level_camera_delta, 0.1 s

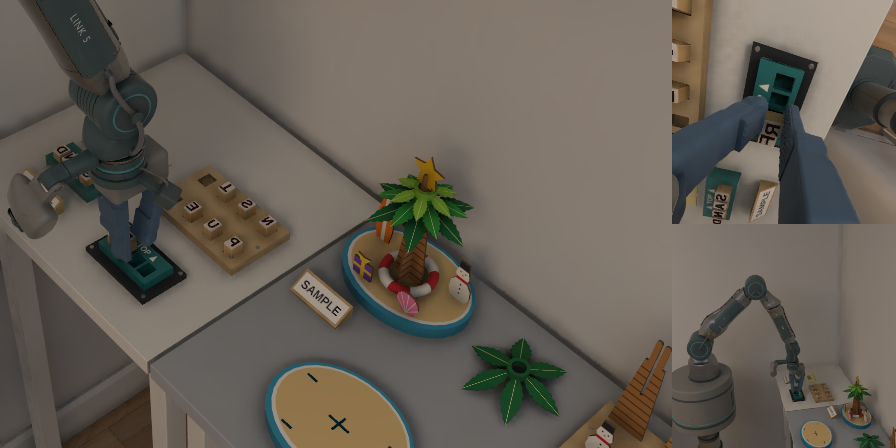R -177 1063 973, 0 100 0, -72 0 -70, 18. Camera 1928, 6 71 70, 100 -9 0

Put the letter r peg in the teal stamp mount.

R499504500500500500482
